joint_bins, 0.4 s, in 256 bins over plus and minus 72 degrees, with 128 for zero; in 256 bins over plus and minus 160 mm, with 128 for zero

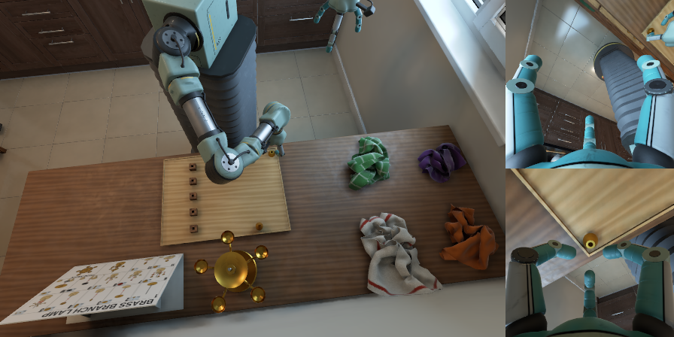R joints 63 45 -94 121 -148 96 88, 371 -192 72, 0 0 -100, -78 62 0, 43, tips 0 -30 132, 26 15 133, -25 15 133. L joints 110 29 -89 99 -112 121 -59, 471 113 426, 0 0 -100, 0 -100 0, 142, tips 0 82 147, 71 -41 147, -71 -41 147. Torso joints 495. Base. Camera 481 -685 1010, -15 36 -92, 94 34 -2

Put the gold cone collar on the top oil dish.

125 127 128 125 126 125 128 78 128 128 128 128 128 128 128 128 128 128 128 128 128 128 128 128 255 128 128 128 128 128 128 128 128 128 128 128 128 128
